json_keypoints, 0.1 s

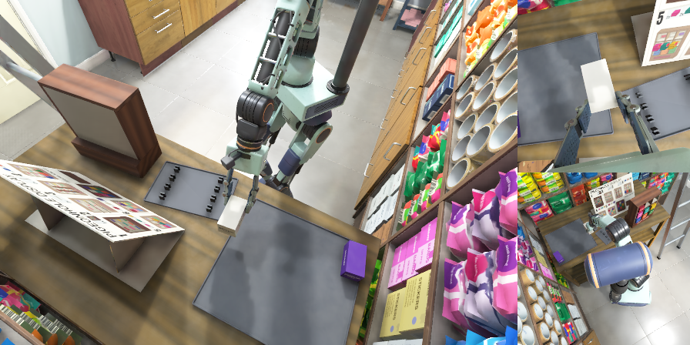R 487 365 987, 29 25 -92, 62 -78 -2, 52. Base. Camera 669 684 1656, -35 -46 -82, -85 52 7
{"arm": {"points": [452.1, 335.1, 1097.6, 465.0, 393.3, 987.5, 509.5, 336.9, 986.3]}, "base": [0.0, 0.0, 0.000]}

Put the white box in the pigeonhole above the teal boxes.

{"arm": {"points": [440.9, 280.1, 1111.9, 451.3, 339.4, 1002.5, 494.6, 285.5, 999.3]}, "base": [0.0, -0.1, 0.000]}
